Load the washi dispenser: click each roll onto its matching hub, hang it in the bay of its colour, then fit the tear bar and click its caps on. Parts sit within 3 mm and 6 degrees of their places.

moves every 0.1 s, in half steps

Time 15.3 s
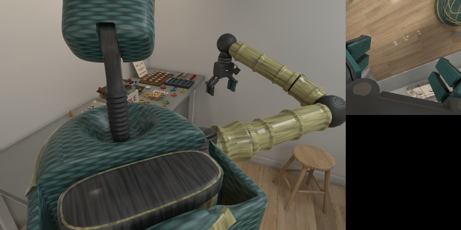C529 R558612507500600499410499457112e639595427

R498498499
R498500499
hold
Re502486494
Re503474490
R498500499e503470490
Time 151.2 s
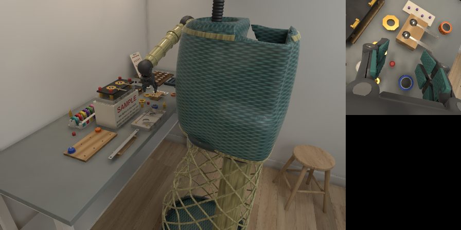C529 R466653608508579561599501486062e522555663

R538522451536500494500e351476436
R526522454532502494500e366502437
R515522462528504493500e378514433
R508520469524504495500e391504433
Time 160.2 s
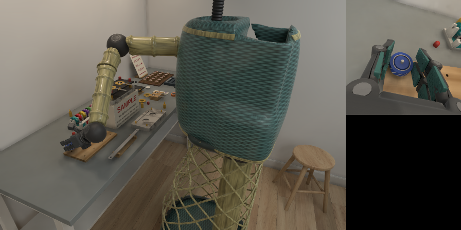C529 R380665470429556543552500586044e431567546

R497458520492516484500e502484534
R496454529489520482500e505490551
R495458541484524481500e506496559
R493462550483524480500e509494566
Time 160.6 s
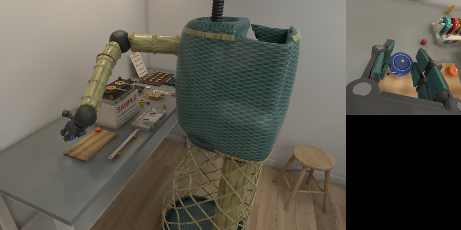C529 R379655478445569546565500576044e432564557

R492468559483524480500e513494574
R491478567480526480500e515508578
R489482573480526480500e518512580
R489488579479524482500e524512586
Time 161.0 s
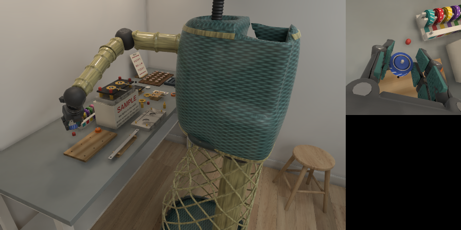C529 R377651493465583543578500563044e435564574

R493496581477524484500e525520588
R490494585476526485500e529518586
R492500583476524485500e533522584
R490498585478524486500e537522581
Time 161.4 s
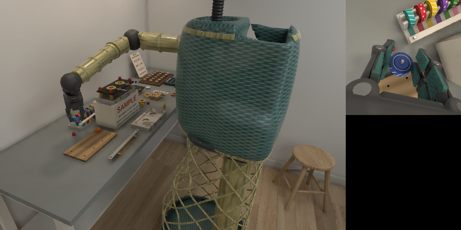C529 R375650511483593532588500547044e442569593

R493498584477524488500e539526578
R494498582474526488500e544522579
R496502584473526490500e546528576
R496500584473524493500e552530578
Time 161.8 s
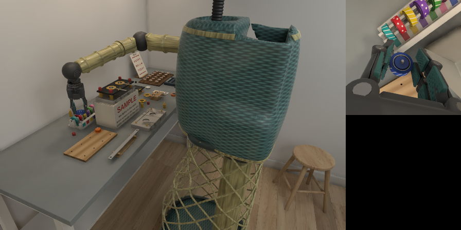C529 R374650530495599515596500529044e452574611

R499500583473524493500e555526574
R503500581473524493500e557526571
R504502580474524496500e561528569
R504504580472524497500e563530566
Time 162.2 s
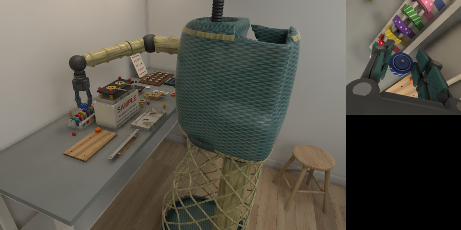C529 R374650548500600495599500510044e465580626

R506504581472526497500e567530564
R509506579473526500500e570532561
R511506577472524502500e572532557
R512508575472524502500e577536554
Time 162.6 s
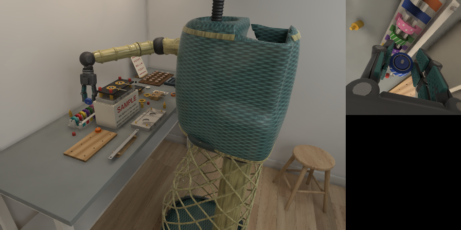C529 R376651565497596474600500491044e480587640

R510512574473524503500e576538548
R509518569475524504500e571536542
R509522559476522505500e564534534
R506522546479518505500e556532526
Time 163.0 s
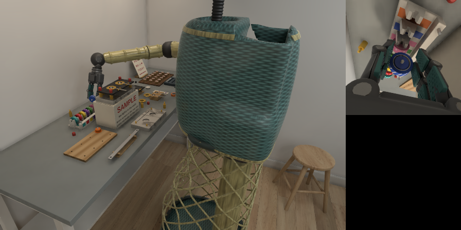C529 R379656579488590457596500474044e496595649

R504518535484516505500
R502516521489512505500
R502512511493506502500
R499506504496502502500
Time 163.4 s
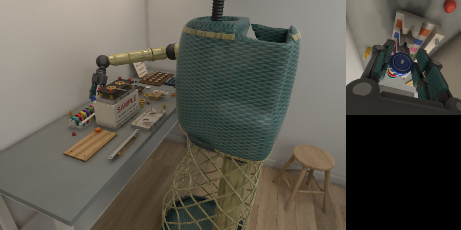C529 R379659584483586452594500467044e503599651

hold
R501500498
hold
hold
hold
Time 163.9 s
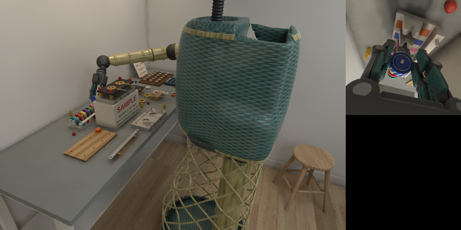C529 R379659584482586451594500467044e503599651

R500510500
R500522497
R500526497
R498526499500502500500e501516496
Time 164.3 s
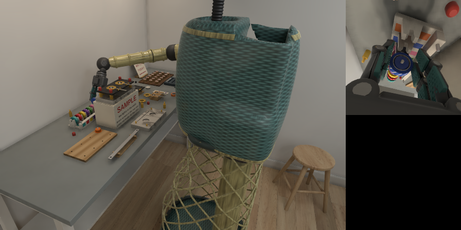C529 R379663584483586451594500467044e503601651

R498528499e499518494
R501532498500500500500e499518494
R501530498
R500524500
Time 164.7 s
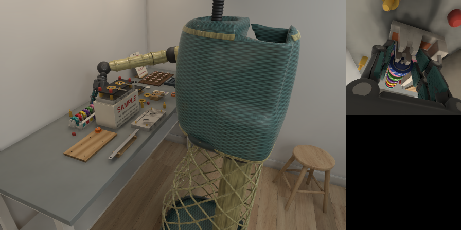C529 R379670584483585451594500466044e503604650

R500512500
hold
hold
R498500499500500500510
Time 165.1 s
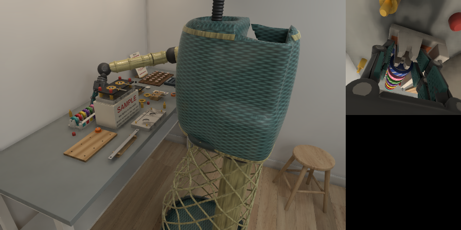C529 R379671584482585451594500466044e503605650

hold
hold
hold
R501494498
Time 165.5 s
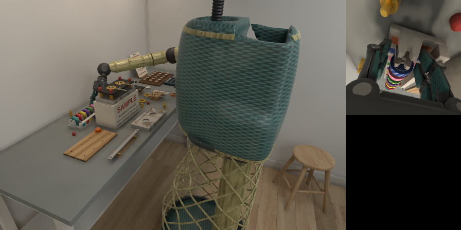C529 R379671584482585451594500466054e503605650

R501486498
R500474500
R500462500e499486504
R505452504504504498508e506478509
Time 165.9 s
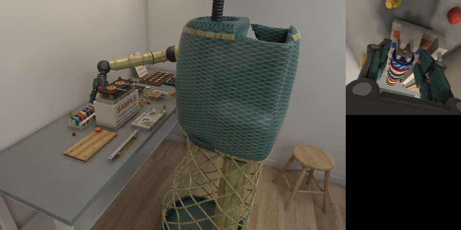C529 R379666584482585451594500466054e503602651

R512444511508510496500e511464515
R521444523514518495500e517456520
R530456534518524493500e525456523
R535466543517526490500e530454524
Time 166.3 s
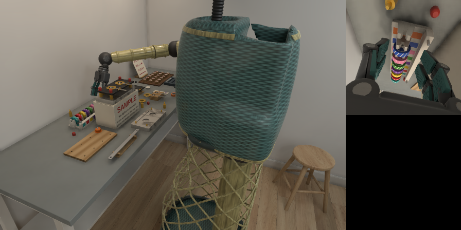C529 R383655589480590462589501454062e507594655

R541472552518528489500e531458522
R544472555519528487500e530462520
R547476551518530486500e525464516
R550480551517530483500e528468516
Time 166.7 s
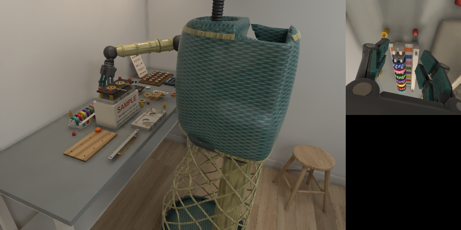C529 R393649600482596479577500436062e514585659

R551486549517530483500e523472512
R553488549516530482500e522474511
R558490542514528481500e526476512
R561494539514530481500e523480509
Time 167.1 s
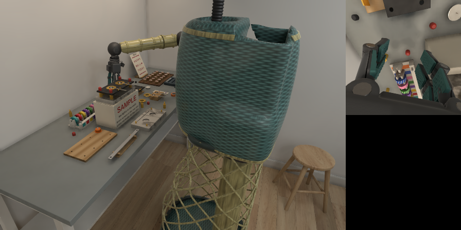C529 R405646611492599493561500420062e521579662

R562496533514530481500e521482508
R566500531513530479500e526490509
R568500529509530477500e524494508
R570502526508530476500
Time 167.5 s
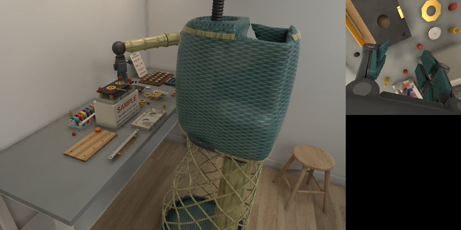C529 R419646618506600503541500409062e527577664

R571502525506530478500
R571504522506530478500
R572504520505530476500e525498506
R572504520505530476500e530502507
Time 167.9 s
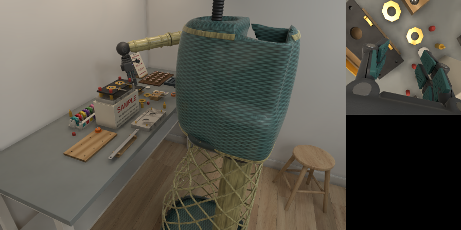C529 R435646624522597504519500402062e533575666

R572506520502530477500e532506506
R571506522500530476500
R571506522499530474500e532488506
R572506520498530476500e532474506
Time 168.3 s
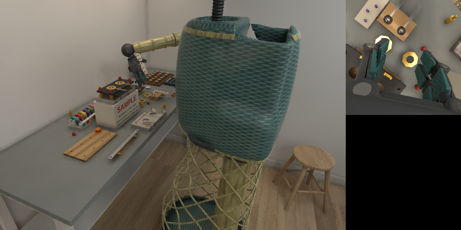C529 R451647628539592498496500400062e541574667

R569504521498530476500
R571506522495530476500e538480505
R570506523494530478500
R570508523494530478500
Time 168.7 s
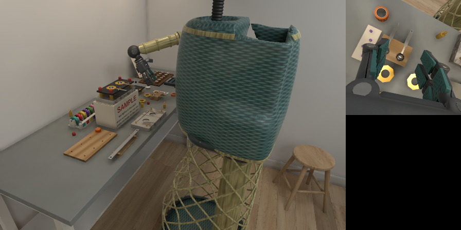C529 R466648634552584485473500404062e550570669

R570510523492530477500
R568510525491530479500
R568512525490530480500
R568514525488530479500e557514500
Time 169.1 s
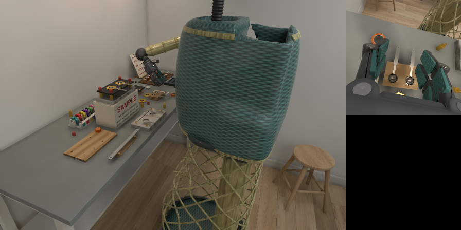C529 R481651639559574467452500413062e562571669

R566518525487530481500e558518498
R564522524487528483500
R561524525487528483500
R555522520489524485500
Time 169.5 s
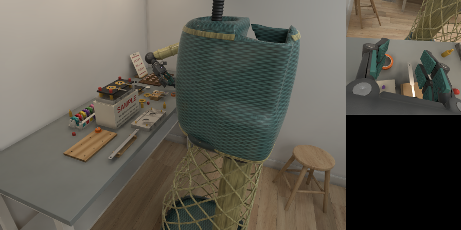C529 R496656645559561447433500426062e574574668

R545522516489520487500
R531516512491516491500
R520512507495510496500
R512508504497504498500
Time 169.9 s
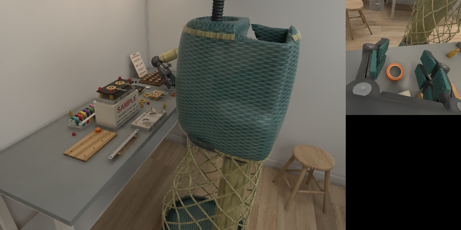C529 R503660648555554436424500435062e579575668

hold
hold
hold
hold
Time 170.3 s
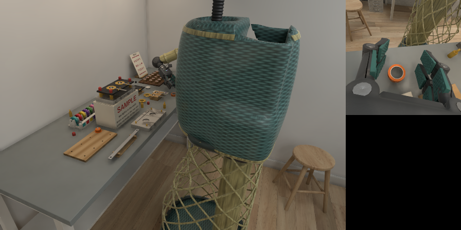C529 R504660648555553435424500435062e579576668

hold
R500498497
hold
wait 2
R498516499
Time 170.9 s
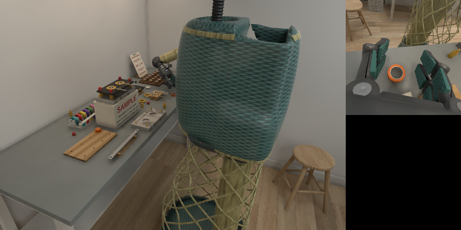C529 R504660648555553436424500435062e579576668

R498534499
R500546497
R498550499
R498544499
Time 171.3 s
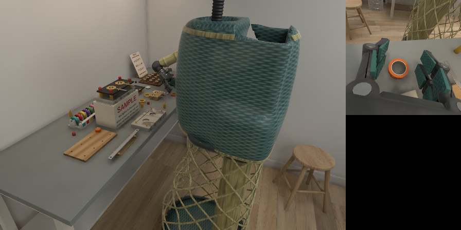C529 R504669648555552435424500435062e575578668

R500530497
R500514497
Re506504499
hold
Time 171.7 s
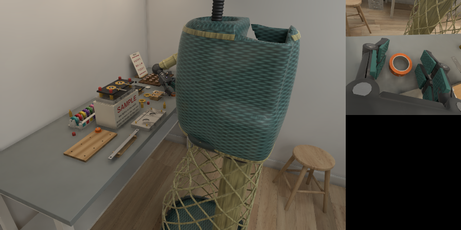C529 R504674648555553435424500435062e574579668

R500498500500500500469
hold
hold
hold
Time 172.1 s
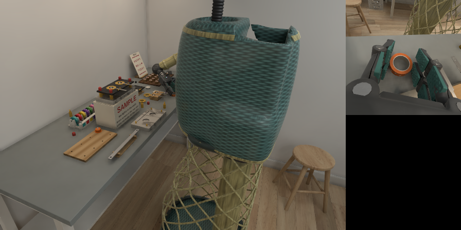C529 R504674648555553435424500435044e574579668

hold
hold
R500494497
R500484497
R500470493502496501500
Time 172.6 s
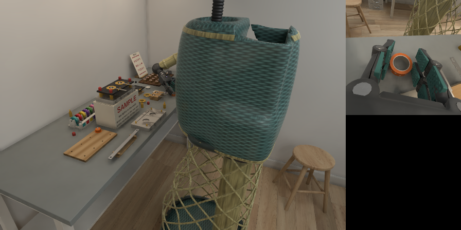C529 R504672648555553435424500435043e574579668

R499456484502490501500
R495444469503482502500
R493436452503474502500
R488434435503468502500e492490501
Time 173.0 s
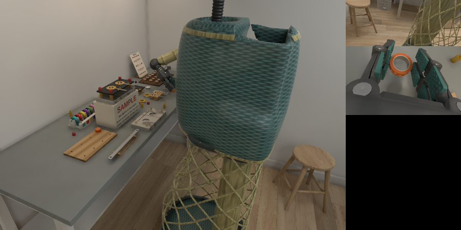C529 R503661642562556445434500425043e576575668

R484436419502466501500
R482442410502466501500
R479448406502466504500
R479454400502466504500e430472504
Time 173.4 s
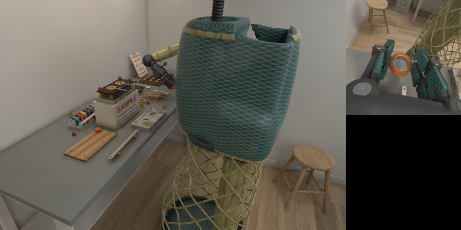C529 R499648623573559464456500410043e568573669

R478458397500466503500
R475460398499466504500
R477462396499466504500
R474464397499466504500e356376474
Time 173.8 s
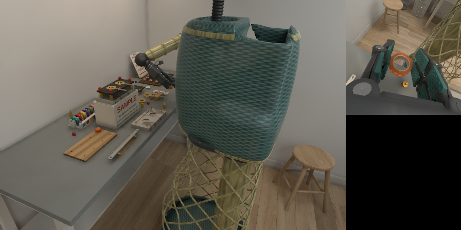C529 R494639601578561485481500402043e549567669

R473466398499468504500e343366460
R466462386501464506500e334388449
R463464381502462504500e340438441
R460472392499466502500e359474439
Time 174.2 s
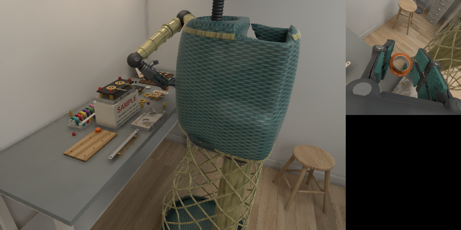C529 R488632579577564506507501400043e516547659

R459476401499468502500e363480433
R452484406499470502500e364486421
R445490403497470500500e371494416
R437494402498470499500e375498407
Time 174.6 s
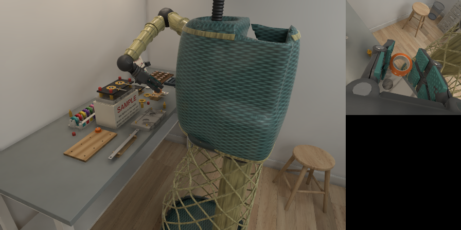C529 R477628558573564524531500405043e487543643

R437498407501470498500e379500397
R433504412501472498500e391508396
R428510415501472498500e400514393
R421514418501472498500e410518392
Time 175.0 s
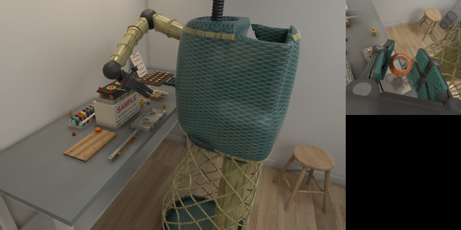C529 R463629538566563540552500414043e462544620

R420516419502474497500e420512390
R421520425502474497500e427484375
R419524431502474497500e437462365
R414526435501474498500e448442351
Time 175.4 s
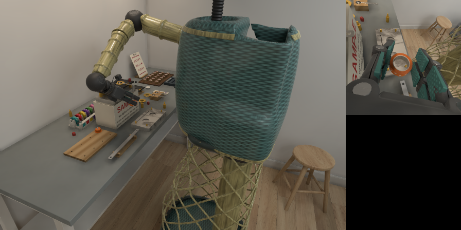C529 R445633522559560554568500426043e445542593

R410530440501474498500e458440341
R406534449503472500500e466460349
R403540457503472500500
R401544470503472500500
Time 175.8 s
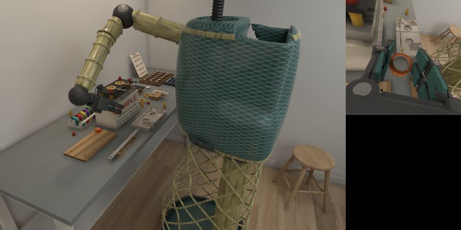C529 R425640511549557566581499441043e437535562

R400548481503472500500e478548425
R403550491504474501500e482552437
R409550496504476501500e486550445
R423546501503478500500e490542456
